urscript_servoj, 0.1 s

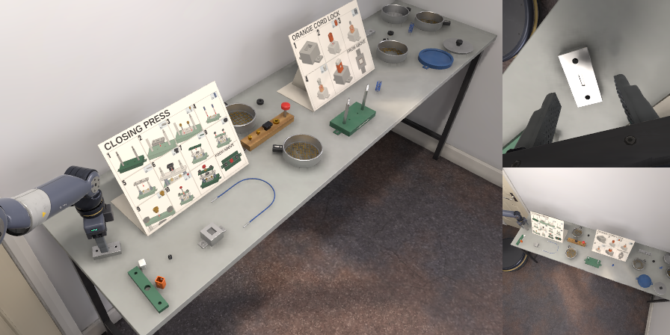R joints 12 41 77 0 62 60, 548 -107 59, 0 0 -100, 95 31 0, 62. Torso joints 436. Base. Camera -170 -528 1060, 71 2 -71, 3 -100 0
servoj([0.2152, 0.7137, 1.3413, -0.0049, 1.0883, 1.0476])
rq_move(112)
set_torso([0.436])
set_base([0.000, 0.000, 0.0000])

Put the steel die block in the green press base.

servoj([0.2163, 0.7294, 1.3656, -0.0055, 1.0492, 1.0556])
